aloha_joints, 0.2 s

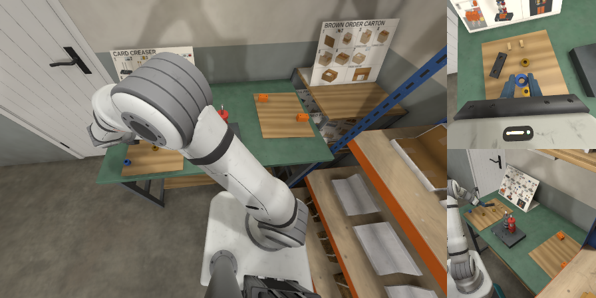R joints -72 34 97 -55 47 -73, 374 540 121, 64 4 -77, 6 -100 0, 26. Torso joints 449. Base. Camera -8 156 646, 53 5 -85, 9 -100 0
[-1.261, 0.596, 1.700, -0.961, 0.822, -1.268, 0.24, 0.449, 0.000, 0.000, 0.000]

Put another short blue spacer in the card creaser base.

[-1.214, 0.482, 1.812, -0.969, 0.799, -1.300, 0.00, 0.449, 0.000, 0.000, 0.000]
